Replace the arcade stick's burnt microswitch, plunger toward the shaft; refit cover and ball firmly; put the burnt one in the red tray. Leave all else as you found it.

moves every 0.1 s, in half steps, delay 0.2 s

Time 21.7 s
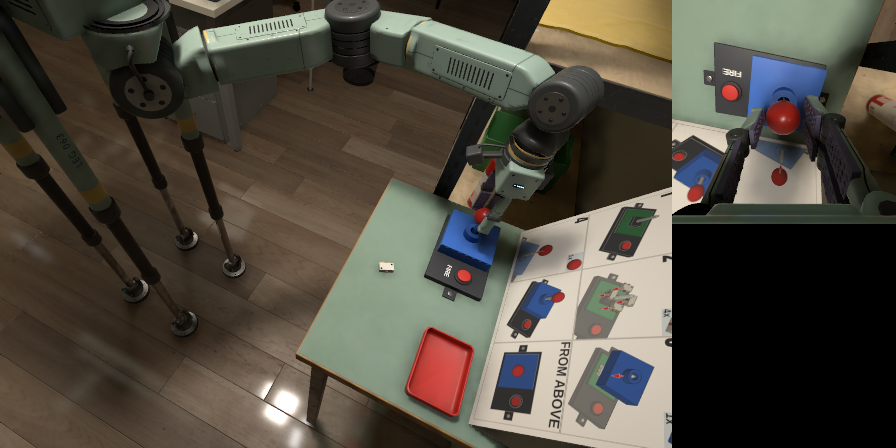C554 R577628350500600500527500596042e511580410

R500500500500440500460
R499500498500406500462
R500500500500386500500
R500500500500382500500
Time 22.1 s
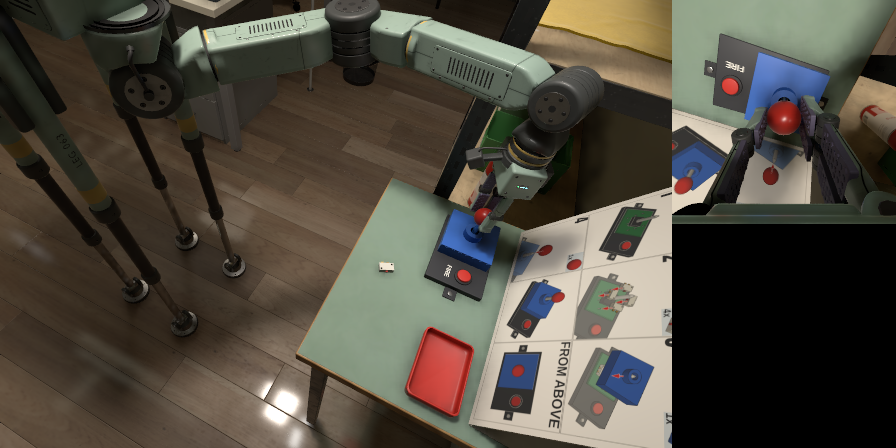C554 R577628349500600500507500600034e511579410

R500500500500380500500
R500500500501382502500
R500500500501382502500
R502500499500382500500
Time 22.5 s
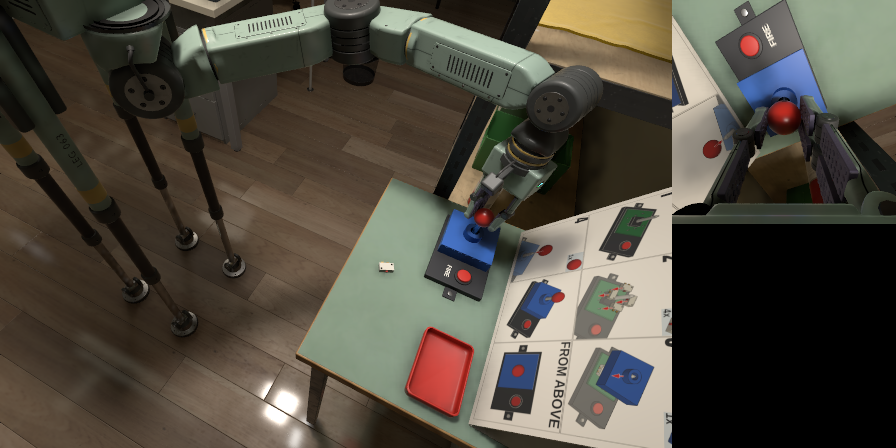C554 R577628349500600500431500572033e511578411

R502500499498382501500
R502500499498380501500e500500500
R502500499498380501500
R502500499500382503500
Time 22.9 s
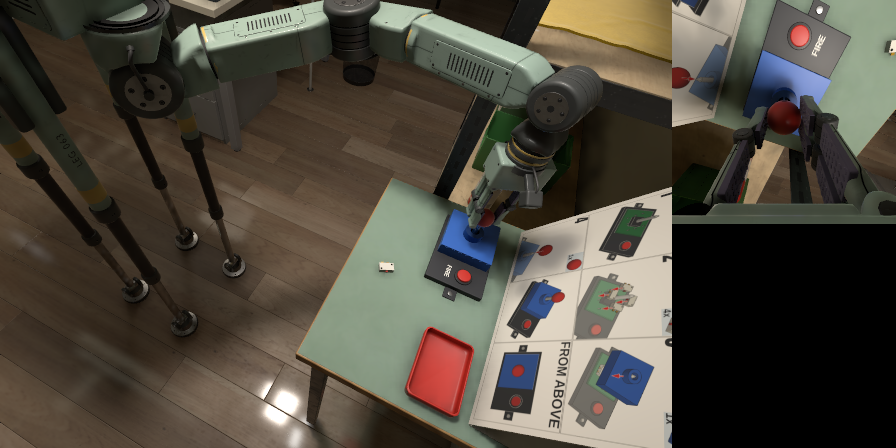C554 R577628350500600500400500496033e511576411

R502500499500382503500
R503500500498380501500
R503500500498380501500
R503500500498382501500
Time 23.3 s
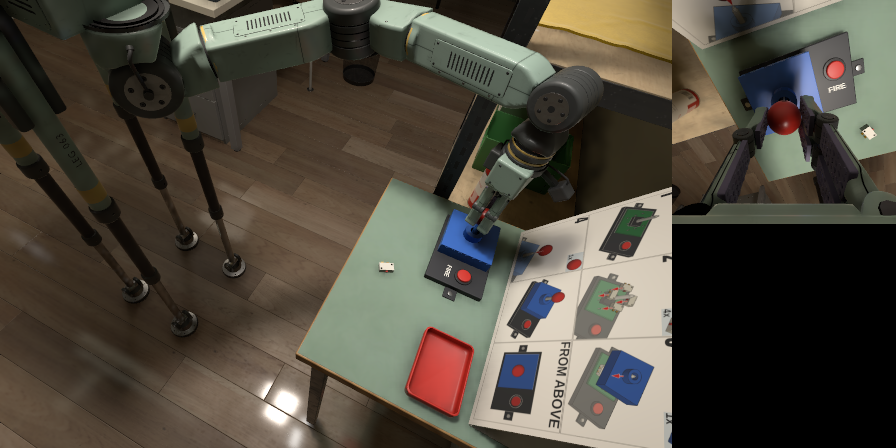C554 R577628350500600501437500423033e511575410

R503500500500382500500
R503498500499378498500
R503498500499380498500
R503498500500382500500
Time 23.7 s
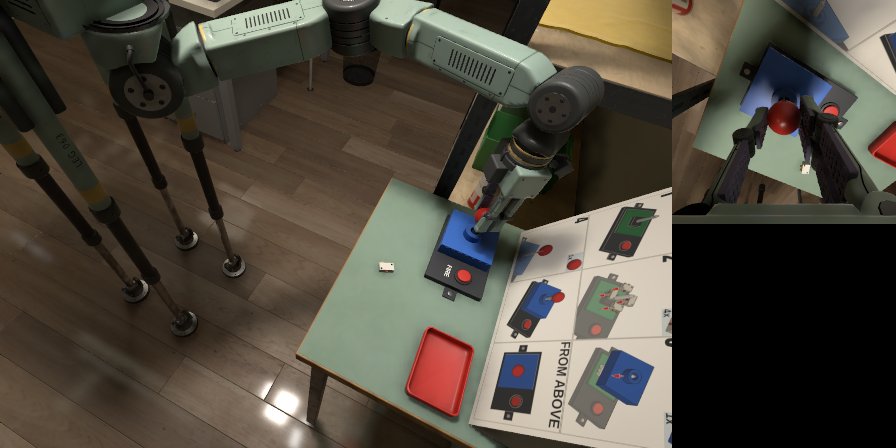C554 R577628349499600501517501401033e510573410

R503496500500380500500
R503496500500382500500
R501494502500382500500
R501494502500390500500
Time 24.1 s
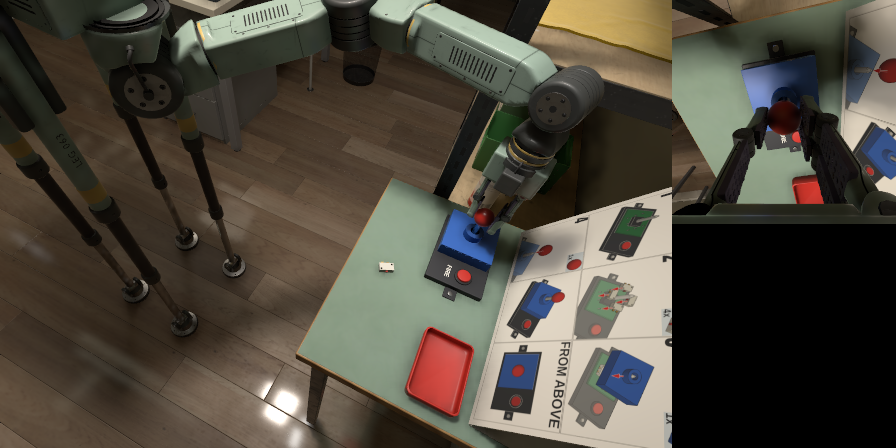C554 R577628349499600500586501448033e510571410

R501494502500428500500
R501494502500470500500
hold
hold
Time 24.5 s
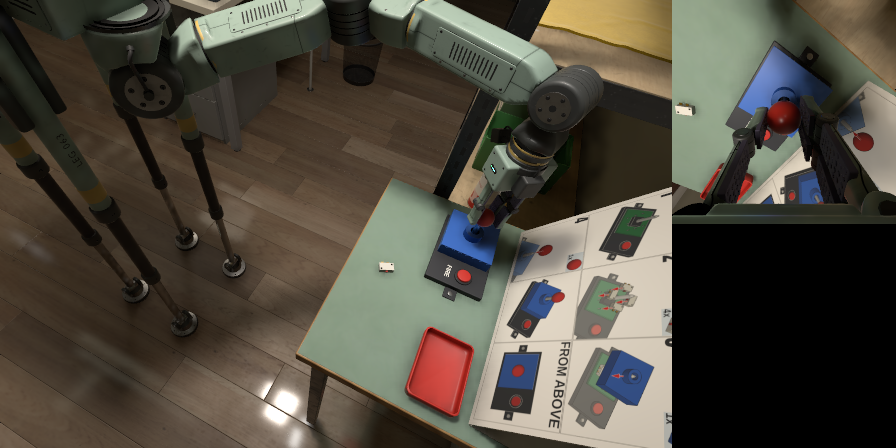C554 R577628349500600500598500518033e509568410

R500500500
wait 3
R501498502500508500510
R501496502500522500509
R501496502500562500500
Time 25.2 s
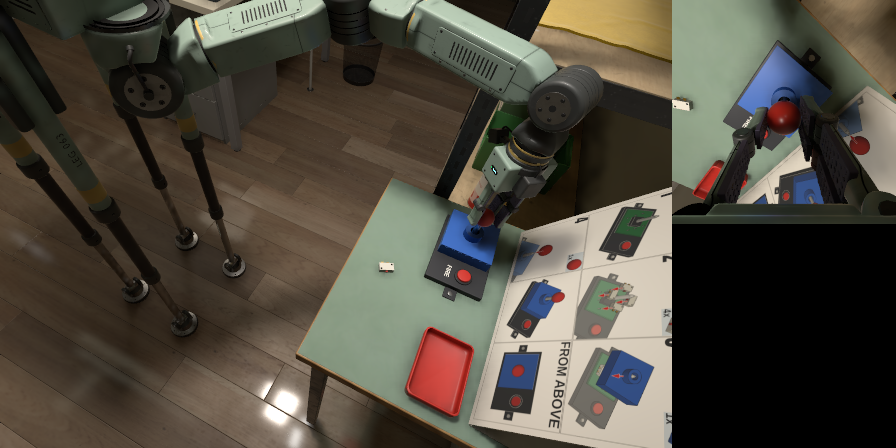C554 R577628349500600500598500520033e509568409

R500498500500600500500
R500500500500618500500
R500502500499624498500
R500502500499626498500
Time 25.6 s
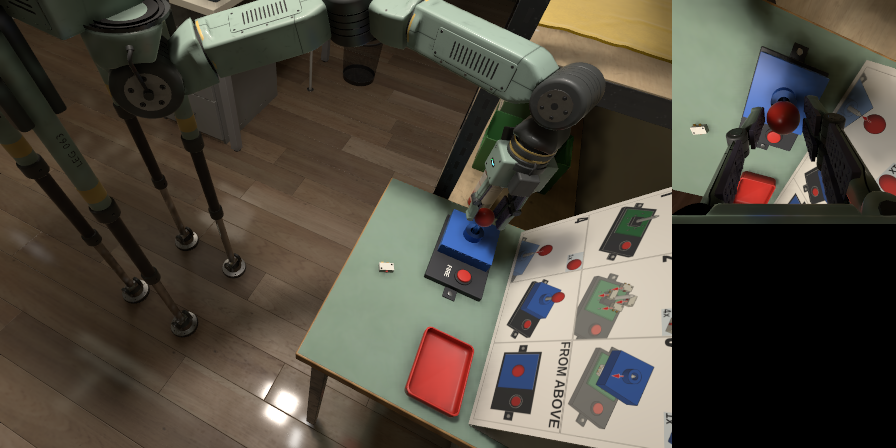C554 R577627350499600500598500480042e509569410

R500500500500624497500
R499500498502624499500
R499502498500626500500
R500502500500624500500
